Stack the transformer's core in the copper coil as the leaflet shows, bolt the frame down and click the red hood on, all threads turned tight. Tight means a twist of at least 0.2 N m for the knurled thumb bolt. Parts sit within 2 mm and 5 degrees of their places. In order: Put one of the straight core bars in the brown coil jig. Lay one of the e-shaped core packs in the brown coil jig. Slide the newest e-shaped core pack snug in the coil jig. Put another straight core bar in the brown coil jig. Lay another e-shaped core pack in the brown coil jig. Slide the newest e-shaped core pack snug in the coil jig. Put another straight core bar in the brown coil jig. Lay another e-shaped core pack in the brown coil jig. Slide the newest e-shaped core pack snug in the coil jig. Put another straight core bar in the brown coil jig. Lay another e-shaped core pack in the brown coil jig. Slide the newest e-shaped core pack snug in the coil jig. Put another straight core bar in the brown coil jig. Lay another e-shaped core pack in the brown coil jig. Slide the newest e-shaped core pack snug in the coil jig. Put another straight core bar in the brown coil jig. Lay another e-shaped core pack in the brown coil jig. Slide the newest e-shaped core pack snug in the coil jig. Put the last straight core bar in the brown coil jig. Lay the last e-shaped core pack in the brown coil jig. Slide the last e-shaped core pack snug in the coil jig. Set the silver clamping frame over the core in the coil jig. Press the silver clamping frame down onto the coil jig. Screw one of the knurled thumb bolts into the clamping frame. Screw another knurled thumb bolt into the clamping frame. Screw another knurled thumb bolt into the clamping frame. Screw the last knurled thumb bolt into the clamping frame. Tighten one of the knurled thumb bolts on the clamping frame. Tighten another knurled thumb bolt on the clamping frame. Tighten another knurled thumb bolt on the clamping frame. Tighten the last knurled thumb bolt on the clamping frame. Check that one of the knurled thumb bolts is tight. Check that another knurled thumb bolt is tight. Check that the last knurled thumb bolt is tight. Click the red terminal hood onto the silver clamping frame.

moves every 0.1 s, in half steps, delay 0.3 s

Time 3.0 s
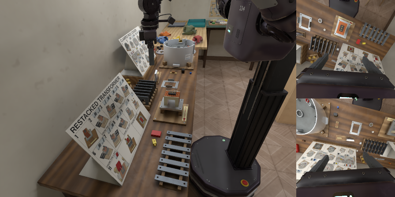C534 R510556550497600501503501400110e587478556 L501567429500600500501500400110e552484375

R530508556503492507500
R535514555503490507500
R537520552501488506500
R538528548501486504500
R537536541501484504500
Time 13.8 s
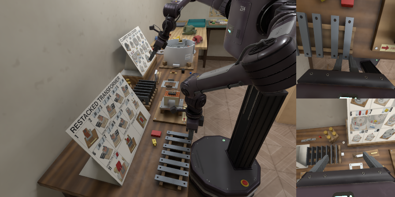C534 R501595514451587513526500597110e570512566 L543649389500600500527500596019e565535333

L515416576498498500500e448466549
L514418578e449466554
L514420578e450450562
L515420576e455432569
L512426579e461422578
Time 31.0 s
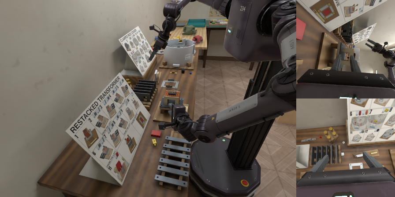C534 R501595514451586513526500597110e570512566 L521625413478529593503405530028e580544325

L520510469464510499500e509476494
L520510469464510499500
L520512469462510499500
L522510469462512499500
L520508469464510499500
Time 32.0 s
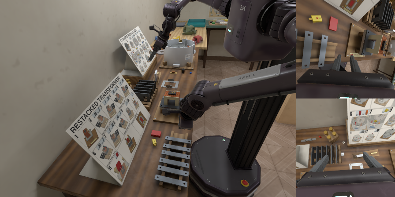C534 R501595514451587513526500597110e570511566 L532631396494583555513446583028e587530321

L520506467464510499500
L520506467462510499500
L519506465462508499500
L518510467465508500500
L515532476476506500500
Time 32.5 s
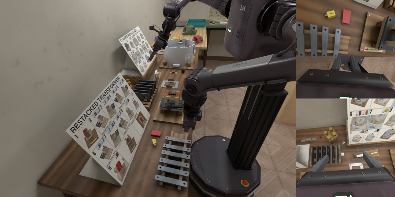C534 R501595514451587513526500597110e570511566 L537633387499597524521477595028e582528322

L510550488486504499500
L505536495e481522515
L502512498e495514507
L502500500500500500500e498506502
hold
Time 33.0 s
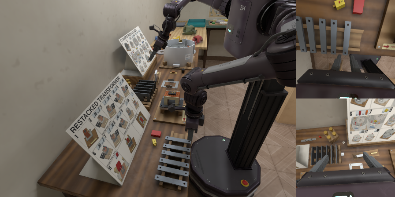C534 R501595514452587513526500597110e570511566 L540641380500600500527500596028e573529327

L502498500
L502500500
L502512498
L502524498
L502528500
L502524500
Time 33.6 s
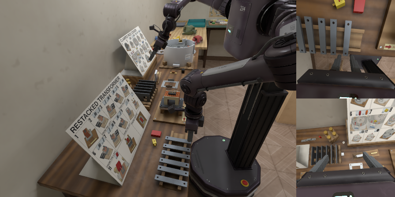C534 R501595514451587513526500597110e570512566 L540642380500600500527500596028e572531328

L502518500
L502512500
hold
L502500500
hold
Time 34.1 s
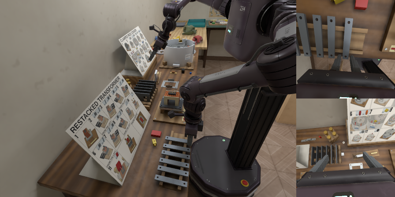C534 R501595514452587513526500597110e570512566 L540648380500600500527500596028e570533329

hold
L502498500500500500472
hold
hold
hold
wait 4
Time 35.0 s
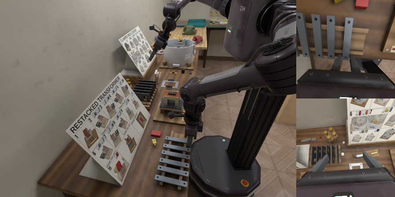C534 R501595514451587513526500597110e570512566 L540649380500600500527500596020e570534329

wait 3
L502500500
hold
hold
L503462517
L501424539
L497418562e467472522
L497434583e443476544
L495450597
L495464603
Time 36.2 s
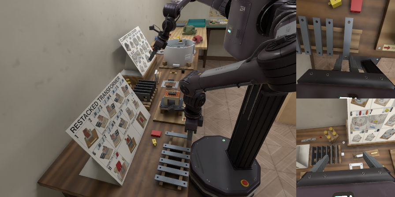C534 R501595514452587513526500597110e570512566 L540641384500600501527499596019e570531329

L495470603
L496476599500498500500
L496500579
L493524552
L496522524
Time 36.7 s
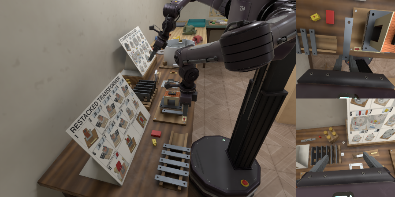C534 R501595515452587513526500597110e570511566 L538628410501600500527500596019e553528345

hold
hold
L502498498
hold
L501502508
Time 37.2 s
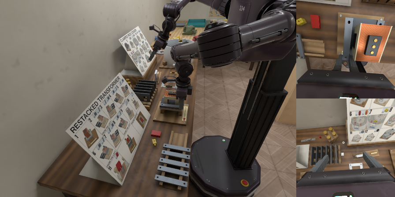C534 R501595515452587513526500597110e570511566 L536631423501600500526500597019e545531357

L499506514e490498519
L498506510500500502500
L499504504
L504504501
L504504499
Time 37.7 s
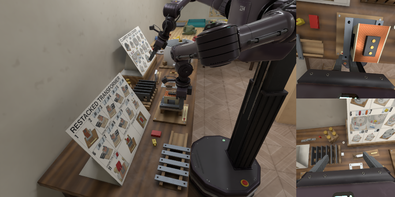C534 R501595515452587513526500597110e570512566 L536632424501600500526500597019e544531358

L502502498
hold
hold
L500500498500500500510
L500500498500500500509
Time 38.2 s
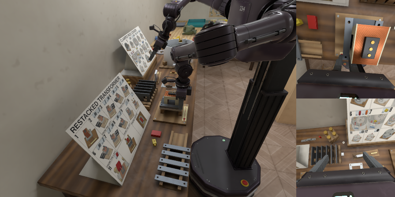C534 R501595515451587513526500597110e570512566 L536633425500600500526500597019e544532360

hold
L502500498
hold
hold
hold
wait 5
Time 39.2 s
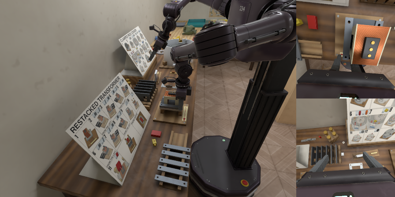C534 R501595515451587513526500597110e570512566 L536633425500600500526500597028e544532360

R489528480500500500460 L518474493
R476558463500500500460 L532452483
R470568454502498500460 L525458454
R470568454502498500460 L514478425
R473568456500500500460e442522449 L505500405
R479566462500500500460 L496514400
R486564475500500502461 L492520397500502500500
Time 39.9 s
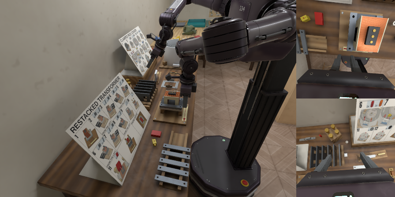C534 R495608507452587513525500597085e561514560 L541625419500600500526500597028e547528354

R496560491 L492520397
R500534500 L492520399
R504510501 L492520399e565498455
L492520399
L491518405
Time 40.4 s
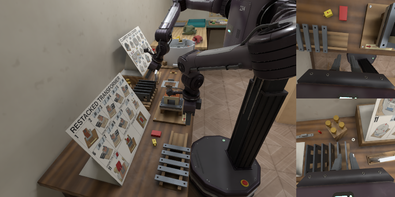C534 R491625500452587513526500597024e550522549 L539630391500600500527500596028e565527333

L495510440
R500498502 L499502482
hold
hold
hold
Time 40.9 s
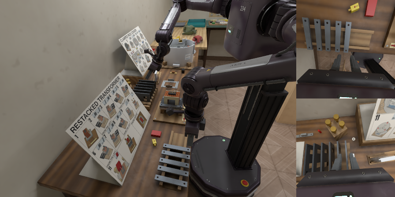C534 R491625500451586513525500597024e550523549 L537634368500600500527500596028e582528323

hold
hold
R504498503 L503498505
hold
R501500504 L502498502
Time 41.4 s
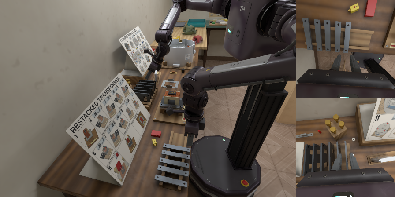C534 R491625500451586513525500597024e550523549 L537634369500600500527500596028e582528323

hold
hold
R504516501
R504534501
R504540503e496534499
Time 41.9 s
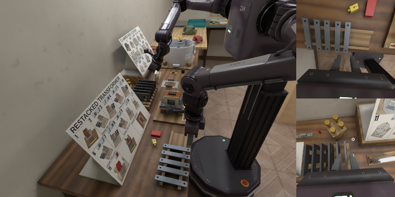C534 R491626501451586513525500597024e550523549 L537634369500600500527500596028e581528323

R502536502e498534502
R502526502
R502514500498500500500
hold
hold
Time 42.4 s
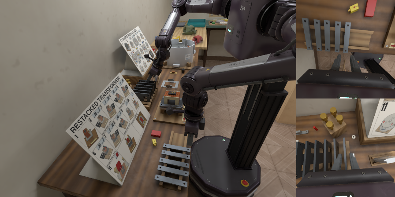C534 R491635501452587513525500597024e549528549 L537634369500600500527500596028e581528323

hold
R502498500500500500476
hold
hold
hold
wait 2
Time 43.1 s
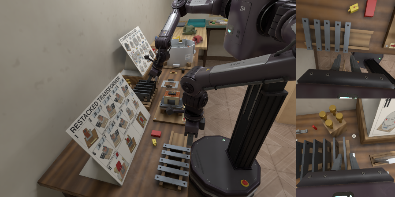C534 R491636501452587512526500597017e549530549 L537634369500600500527500596028e581528323

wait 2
R502454500
R506414503498500500500
R520416512487500506500
R543446522474500507500
R554470526468500510500
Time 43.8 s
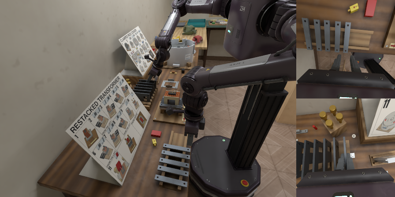C534 R491632501452587512525500597006e550528550 L537634369500600500527500596028e581528323

R556482525463500512500
R554488516464500510500
R550488507464500510500
R547488496463500512500
R547490488463500512500
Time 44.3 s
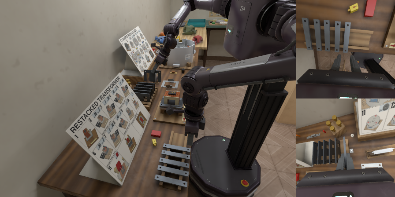C534 R502619506447584492525525594006e574526570 L537634369500600500527500596028e581528323

R544488480466500510500
R543488475466500510500
R540490469464500510500
R541494467464500510500
R538494458463500512500
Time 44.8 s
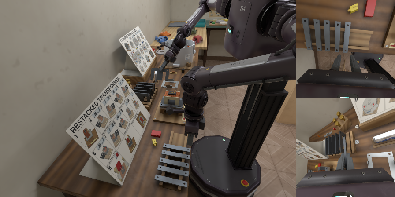C534 R514617505440572465521557580006e601530579 L537634369500600500527500596028e581528323

R537498452463500512500
R533506443464500510500
R530514434466500510500e431544487
R528520424466500510500e437580476
R529528410461502511500e434608463
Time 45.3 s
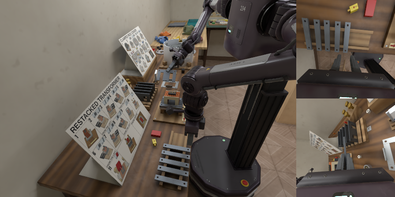C534 R525616494434550444515582555006e605531579 L537634369500600500527500596028e581528323

R530532404459502511500e430620449
R523534417464500510500
R510536437474500507500
R500538455483500505500
R498522477
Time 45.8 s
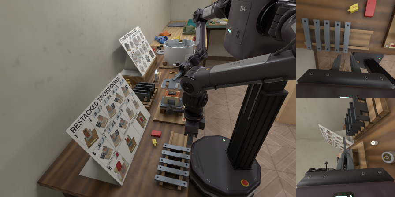C534 R532622473430523432507597525006e588552571 L537634369500600500527500596028e581528323

R501506494
hold
hold
R502498500498500502500
R502498500
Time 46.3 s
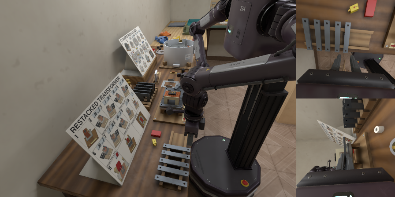C534 R532630463430511429504599511006e582567562 L537634369500600500527500596028e581528323

hold
R501502496
R499504494498500502500
R499504492
R499500492
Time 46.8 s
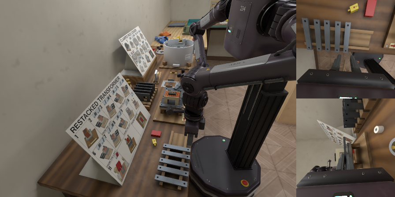C534 R532630463430510429503599511006e582568561 L537634369500600500527500596028e581528323

R498498489
R498498489
R500498490
R500498490
R500496490
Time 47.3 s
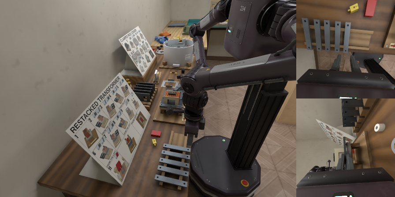C534 R532631460430509429503599510006e582570559 L537634369500600500527500596028e581528323

R500496490
R500498490
R498498491
R498496491
R500496490
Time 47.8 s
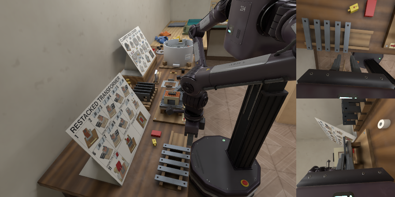C534 R531631457430509429503599510006e581571558 L537634369500600500527500596028e581528323

R500496490
R500498490
R498498489
R499498492
R501498494
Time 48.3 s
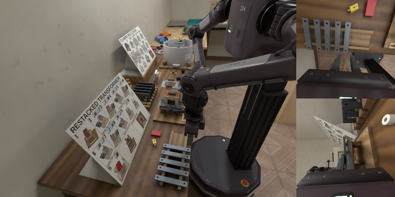C534 R530631454430509429503599510006e580572556 L537634369500600500527500596028e581528323

hold
hold
R502498500500500500529
hold
hold
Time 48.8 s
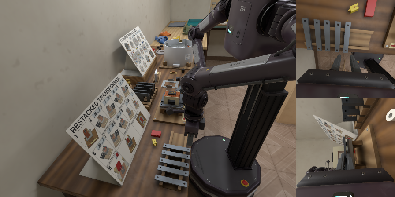C534 R530631452430509429503599510006e579574555 L537634369500600500527500596028e581528323

hold
hold
hold
R502500502
R506500513
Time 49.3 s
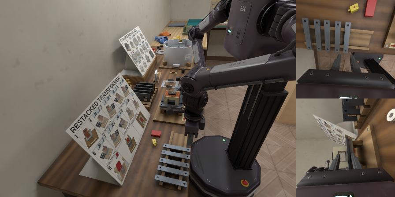C534 R530631452430509429503599510035e579573555 L537634369500600500527500596028e581528323

R509500528e502486513
R512500537
R511498539
R507492530
R497480516
R490476500
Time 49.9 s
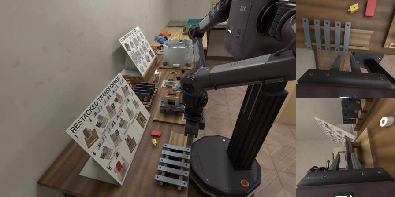C534 R531631457430510429503599511035e580571557 L537634369500600500527500596028e581528323

R490480490
R489488482
R491494472
R494498468
R495498471
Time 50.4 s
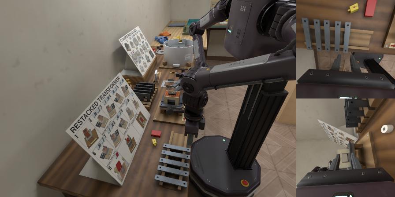C534 R530627460430510429503599510035e581567561 L537634369500600500527500596028e581528323

R494498475
R495500481
R498500487
hold
hold
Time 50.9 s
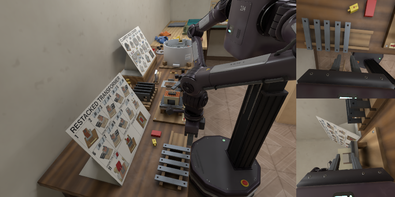C534 R527626452430510429503599510035e578571557 L537634369500600500527500596028e581528323

hold
R509480538502500500500e505468529 L502528500
R513464574509500498500 L502552500
R500468575519500495500 L502538500
R485480560530500493500
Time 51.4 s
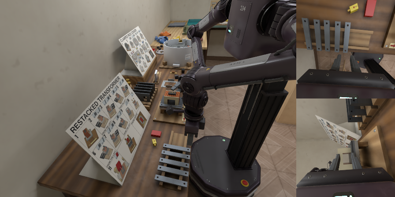C534 R527626451430510430503599510035e578571556 L537634369500600500527500596028e581528323

R478486551534500490500
R477488547536500490500
R475490546536500490500
R475490546536500490500
R477488547536498490500
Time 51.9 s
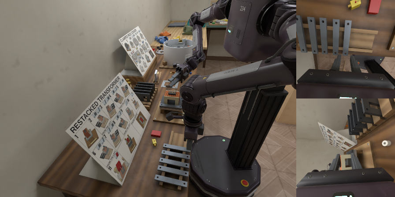C534 R525620468431528434508595531035e584552570 L537642369500600500527500596028e578530324

R477488549535498488500
R477488549535500488500
R477488549536500490500
R477488549536500490500
R479488549536500490500
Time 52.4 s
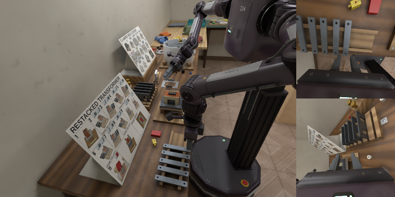C534 R518617481435555447516578561035e591539576 L537642369500600500527500596028e578530324

R479488549536500490500
R479486549537500488500e461484491
R477486549537500488500
R476486551537500488500
R478488551537500488500
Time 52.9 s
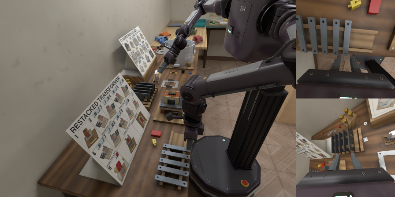C534 R511614494440574470521551583035e590534576 L537642369500600500527500596028e578530324

R478486551536500490500
R478484551536500490500
R481484547534500490500
R489490526522500492500
R499498508509502498500
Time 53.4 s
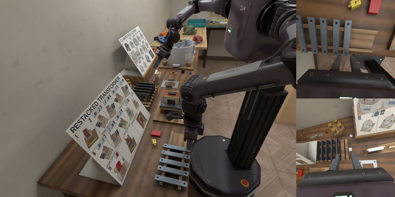C534 R504610508448585498524518595035e578530572 L537642369500600500527500596028e578530324

hold
hold
hold
L502500500
R500500498
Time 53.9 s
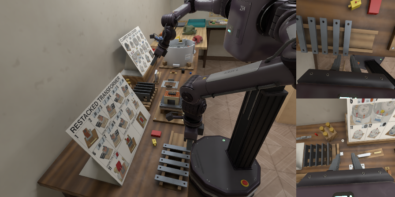C534 R501608515451586513526500597035e571529569 L537642369500600500527500596028e578530324

R500502498 L500500498
hold
L502500500
hold
hold
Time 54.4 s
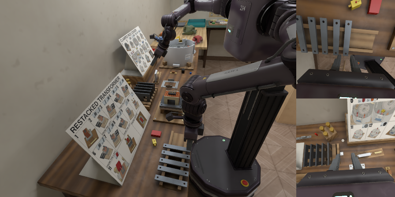C534 R501608515452587513526500597035e571529568 L537642369500600500527500596028e578530324

L502512500
L502524500
L502528500
L502524500
L502518500e498516502
L502512498
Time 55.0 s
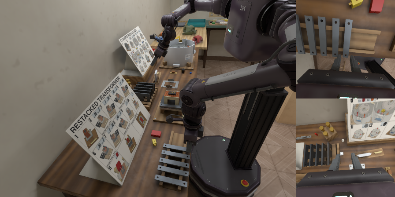C534 R501608515452587513526500597035e571529568 L537646369500600500527500596028e577531325

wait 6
L502498500
hold
hold
L502498500500500500472
hold
